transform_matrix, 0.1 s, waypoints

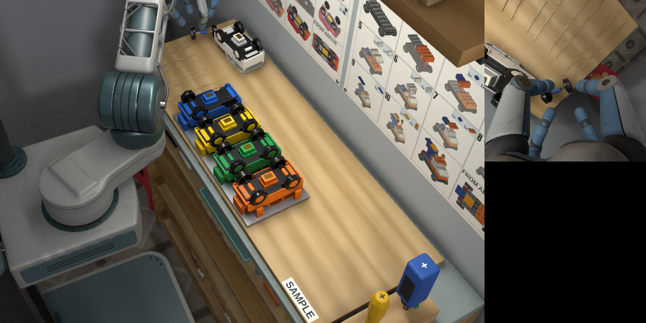R 504 472 84, 0 -8 -100, -2 100 -8, 60, tips 0 -39 157, 39 0 157, 0 40 157, -40 0 157. Base. Camera 51 -813 1135, 26 57 -78, 91 -42 0
matrix: -1.000 -0.021 -0.001 0.504 -0.021 0.997 -0.078 0.472 0.002 -0.078 -0.997 0.084; gripper: 0.060; thumb: 0.000 -0.039 0.157; index: 0.039 0.000 0.157; middle: 0.000 0.040 0.157; ring: -0.040 0.000 0.157
base: 0.000 0.000 0.000

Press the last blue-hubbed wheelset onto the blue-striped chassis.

matrix: -0.941 -0.337 0.013 0.514 -0.337 0.934 -0.117 0.467 0.027 -0.114 -0.993 0.084; middle: 0.000 0.039 0.157
